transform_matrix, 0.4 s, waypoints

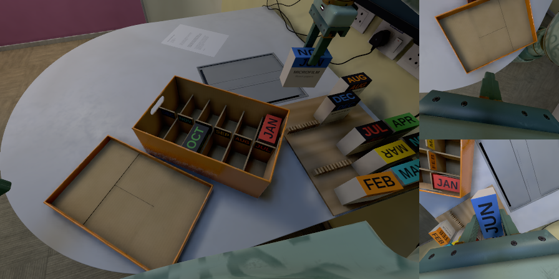R 556 -364 251, 0 1 -100, 98 -20 0, 45. L 339 325 224, -8 -24 -97, -95 -27 14, 0. Base. Head -11 57. Camera 162 -14 543, 53 -11 -84, -20 -98 0
right matrix: 0.196 0.981 -0.001 0.556 0.981 -0.196 0.007 -0.364 0.006 -0.003 -1.000 0.251; gripper: 0.045
left matrix: 0.295 -0.952 -0.077 0.339 -0.932 -0.269 -0.244 0.325 0.211 0.144 -0.967 0.224; gripper: 0.000
base: 0.000 0.000 0.000
head: -0.199 1.001

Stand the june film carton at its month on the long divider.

right matrix: 0.601 0.799 -0.005 0.570 0.799 -0.600 0.040 -0.282 0.029 -0.028 -0.999 0.251; gripper: 0.042
left matrix: 0.295 -0.952 -0.077 0.339 -0.932 -0.269 -0.244 0.325 0.212 0.144 -0.967 0.224
